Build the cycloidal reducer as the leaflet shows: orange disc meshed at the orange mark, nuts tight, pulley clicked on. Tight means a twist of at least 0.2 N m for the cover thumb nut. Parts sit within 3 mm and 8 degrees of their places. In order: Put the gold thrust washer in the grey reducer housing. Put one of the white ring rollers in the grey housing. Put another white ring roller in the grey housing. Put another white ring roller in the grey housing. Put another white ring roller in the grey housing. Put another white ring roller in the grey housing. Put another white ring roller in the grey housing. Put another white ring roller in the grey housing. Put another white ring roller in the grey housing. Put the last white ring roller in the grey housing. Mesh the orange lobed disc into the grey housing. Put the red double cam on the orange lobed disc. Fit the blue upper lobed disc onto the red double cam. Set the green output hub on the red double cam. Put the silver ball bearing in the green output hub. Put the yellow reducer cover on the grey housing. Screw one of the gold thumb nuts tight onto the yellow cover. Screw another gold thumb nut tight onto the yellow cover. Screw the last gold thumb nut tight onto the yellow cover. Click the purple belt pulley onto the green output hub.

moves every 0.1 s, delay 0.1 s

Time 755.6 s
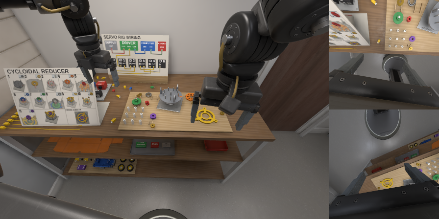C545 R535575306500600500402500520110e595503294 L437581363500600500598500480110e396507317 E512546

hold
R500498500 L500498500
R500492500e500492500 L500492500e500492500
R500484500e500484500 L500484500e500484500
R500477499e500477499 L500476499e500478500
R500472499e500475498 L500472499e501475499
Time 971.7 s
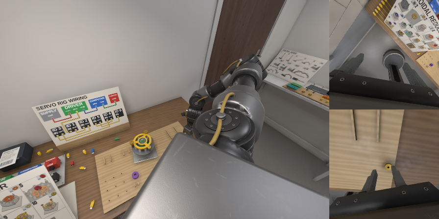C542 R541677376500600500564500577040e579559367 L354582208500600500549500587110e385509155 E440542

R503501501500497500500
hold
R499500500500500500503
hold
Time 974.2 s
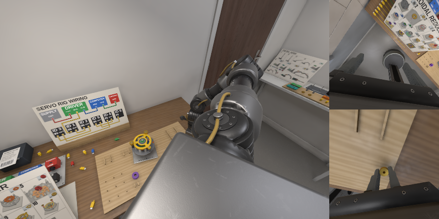C542 R535677373500600500536500593023e575560370 L354583208500600500549500587110e384509155 E440542

R456478482500456500500
R453479481500454500500
R453478481500453500500
R454478481500453499500
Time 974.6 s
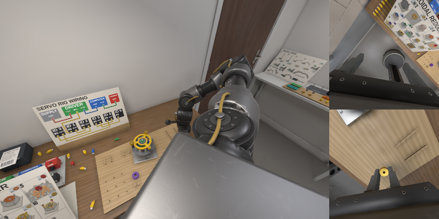C542 R519670366499600500480499598023e567562374 L354583208500600500549500587110e385509155 E440542

R454478481500453499500
R454479481500453499500
R454479481499454500500
R454479481499454500500e451499512
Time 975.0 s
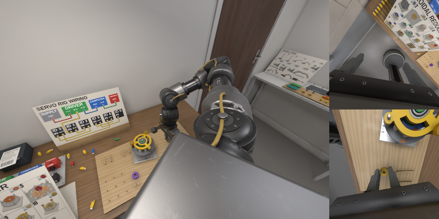C542 R498660358500600500419500558023e551565379 L354583208500600500549500587110e385509155 E440542

R455480481500454500500e447497510
R457488482500456500500e447498507
R462498484500461500500
R471504488500471500500
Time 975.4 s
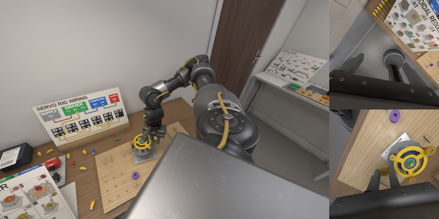C542 R483656351500600500400500508023e530564382 L354583208500600500549500587110e385509155 E440542

R482505492500482500500
R492503497500492500500
R498501499
hold
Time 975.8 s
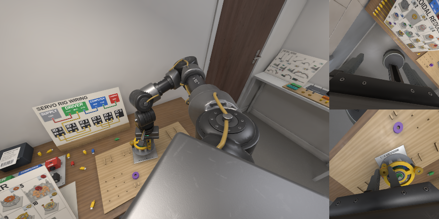C542 R478657349500600500400500492023e523566382 L354583208500600500549500587110e385509155 E440542

hold
hold
hold
R500501499
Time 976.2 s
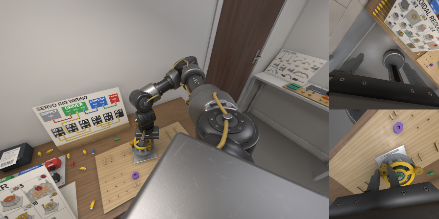C542 R478657349500600500400500492023e524566382 L354583208500600500549500587110e385509155 E440542

R500503499
R500504499
R500505500
R500505500
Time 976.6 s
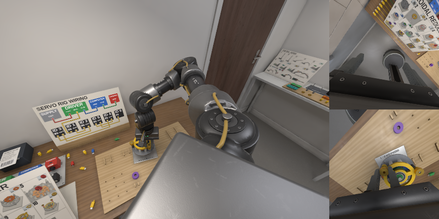C542 R478659349500600500400500492023e523567382 L354583208500600500549500587110e385509155 E440542

R500505500
R500504500
R500503500
hold
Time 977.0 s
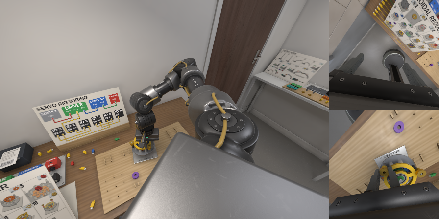C542 R478661349500600500400500492024e523568382 L354583208500600500549500587110e385509155 E440542

hold
R500500500500524500490
R500500500500549500500
R500500500500562500500
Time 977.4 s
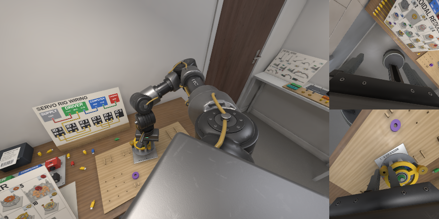C542 R478661349500600500403500524023e523568382 L354583208500600500549500587110e385509155 E440542

R500500500500563500500e500500500
R500500500500563500500
R500500500500563500500
R500500500500563500500
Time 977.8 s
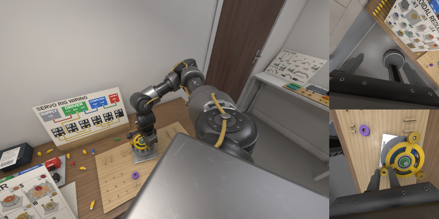C542 R478661349500600500457500590023e523569382 L354583208500600500549500587110e385509155 E440542

R500500500500563500500e501501500
R500501499500564500500
R500501499500564500500e499499500
R500501499500563500500
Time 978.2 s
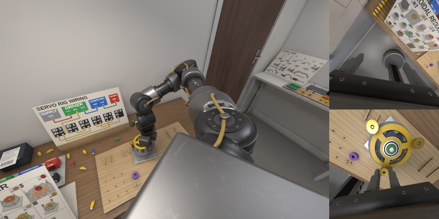C542 R478661349500600500543500590023e524569382 L354583208500600500549500587110e385509155 E440542

R500501499500564500500
R500501499500564500500
R500501499500563500500
R500501499500563500500e499500500
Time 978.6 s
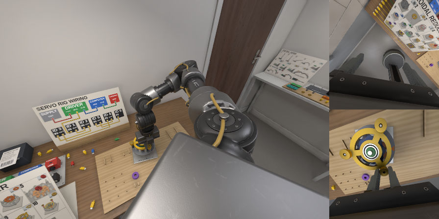C542 R478661349500600500597500523023e524570381 L354583208500600500549500587110e385509155 E440542

R500501499500563500500
R500501499500564500500e497494501
R500501499500564500500
R500501499500564500500e498496501
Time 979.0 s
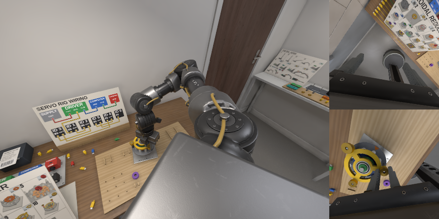C542 R478661349500600500572500430023e523569382 L354583208500600500549500587110e385509155 E440542

R500501499500563500500
R500501499500563500500
R500501499500564500500
R500501499500563500500e500501500
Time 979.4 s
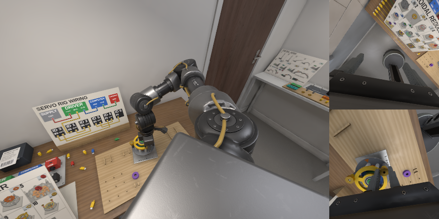C542 R478661349500600500503500400023e523569381 L354583208500600500549500587110e385509155 E440542

R500501499500559500500
R500501499500538500500
R500501500500516500500
hold
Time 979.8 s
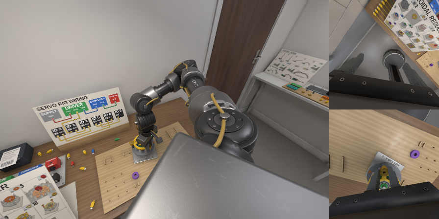C542 R478661349500600500449500414023e523569382 L354583208500600500549500587110e385509155 E440542

hold
R500501500500500500515
R500501500500500500508
hold
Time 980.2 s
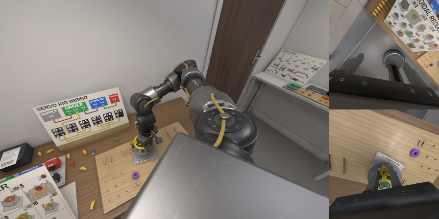C542 R478661349500600500448500415038e523569382 L354583208500600500549500587110e385509155 E440542

hold
hold
hold
R500500499500496500500
R500500500500475500500
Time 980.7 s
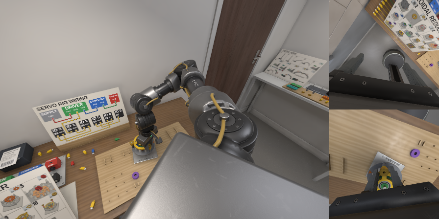C542 R478661349500600500450500414031e523569382 L354583208500600500549500587110e385509155 E440542

R500500500500452500500
R500499500500440500500e500497501
R500499500500437500500
R500500500500437500500
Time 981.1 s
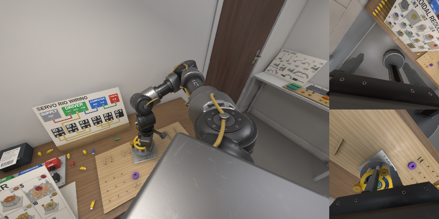C542 R478661349500600500511500401031e523569382 L354583208500600500549500587110e385509155 E440542

R500500500500436500500e499498500
R500500500500436500500
R500500500500436500500
R500500499500436500500
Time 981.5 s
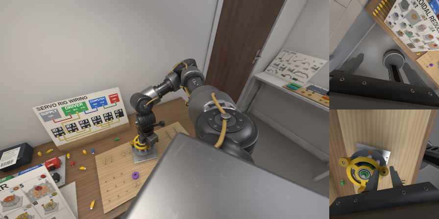C542 R478661349500600500584500446031e523568382 L354583208500600500549500587110e385509155 E440542

R500500500500437500500e500497501
R500500500500437500500
R500500500500437500500
R501500500500436500500e498496500
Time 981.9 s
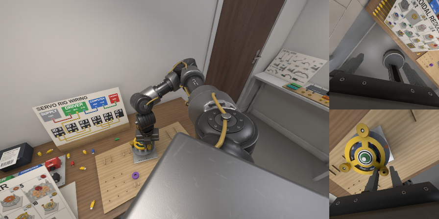C542 R478661349500600500595500531031e523568382 L354583208500600500549500587110e385509155 E440542

R500500500500436500500
R500499500500437500500
R500500500500437500500
R501500500500437500500
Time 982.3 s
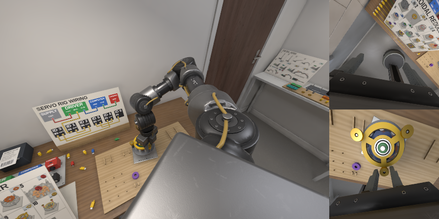C542 R478661349500600500535500594031e522567382 L354583208500600500549500587110e385509155 E440542

R501500500500436500500
R500500500500436500500e500497501
R500500500500437500500
R500500500500436500500
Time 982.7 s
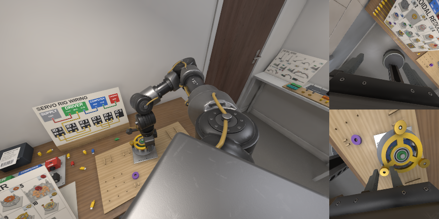C542 R478661349500600500449500586031e522566382 L354583208500600500549500587110e385509155 E440542

R500499500500437500500
R500499500500437500500e499497500
R500500500500441500482
R499500500500461500500
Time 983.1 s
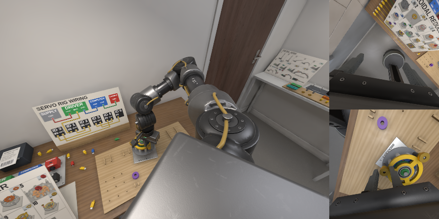C542 R478661349500600500401500515031e522566382 L354583208500600500549500587110e385509155 E440542

R500500500500484499500
hold
hold
hold
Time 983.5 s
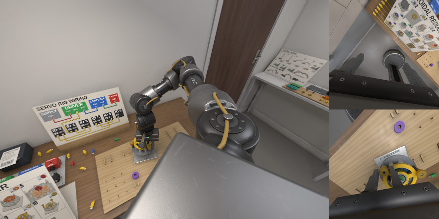C542 R478661349500600500400500491024e521566382 L354583208500600500549500587110e385509155 E440542

R500500500500504501500
R500500500500525501500
R500500500500548500500
R500500500500561500500e500501500
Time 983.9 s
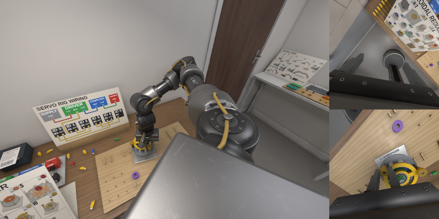C542 R478661349500600500401500513024e522566382 L354583208500600500549500587110e385509155 E440542

R500500500500563500500
R500500500500564500500e500500500
R500500500500564501500
R500500500500564501500
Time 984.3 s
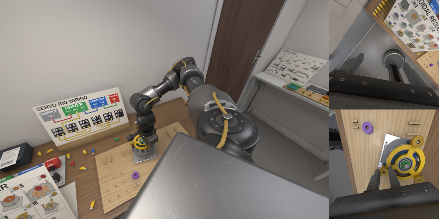C542 R478661349500600500447500585024e522567382 L354583208500600500549500587110e385509155 E440542

R500500499500563500500e500501500
R500500499500563500500
R500500499500563500500
R500500499500564500500e500501500
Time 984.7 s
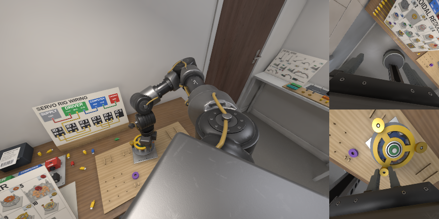C542 R478661349500600500543500590024e523568382 L354583208500600500549500587110e385509155 E440542

R500500499500563500500
R500500499500563500500
R500500499500564500500e500501500
R500500499500564500500
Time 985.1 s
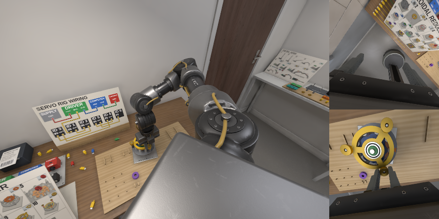C542 R478661349500600500594500534024e523568382 L354583208500600500549500587110e385509155 E440542

R500500499500564500500
R500501499500564500500e500501500
R500501499500564500500
R500501499500563500500
